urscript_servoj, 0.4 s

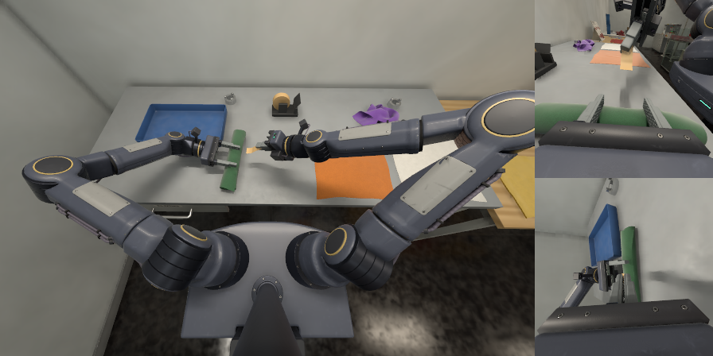R joints 29 38 54 129 30 -8 -11, 425 25 972, 41 74 -54, -5 -57 -82, 2. L joints 57 62 50 99 9 59 63, 432 126 901, -9 -97 -24, -100 9 0, 70. Torso joints 495. Base. Head 0 63. Camera 36 0 1489, 45 0 -89, 0 -100 0
servoj([0.5044, 0.6665, 0.9355, 2.2475, 0.5160, -0.1410, -0.1908]) # right
rq_move(251) # right
servoj([0.9915, 1.0813, 0.8785, 1.7244, 0.1500, 1.0239, 1.1073]) # left
rq_move(92) # left
set_torso([0.495])
set_base([0.000, 0.000, 0.0000])
set_head([-0.0016, 1.1001])

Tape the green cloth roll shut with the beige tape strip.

servoj([0.5054, 0.6675, 0.9364, 2.2472, 0.5154, -0.1412, -0.1908]) # right
rq_move(255) # right
servoj([1.0007, 1.0754, 0.8753, 1.7066, 0.1493, 1.0515, 1.1047]) # left
set_base([0.000, 0.000, 0.0002])
